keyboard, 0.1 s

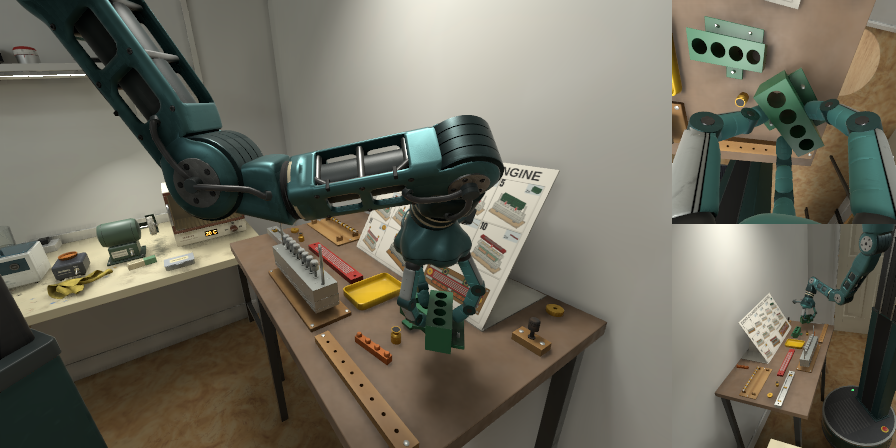R 121 292 374, 6 100 -1, 16 -2 -99, 39, tips 0 -26 150, 29 17 152, -22 13 150. Base. Camera 395, -3 37 93, 100 7 0

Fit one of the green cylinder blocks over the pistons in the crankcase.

> a8 r10 w7 k1 q5 l7 x15
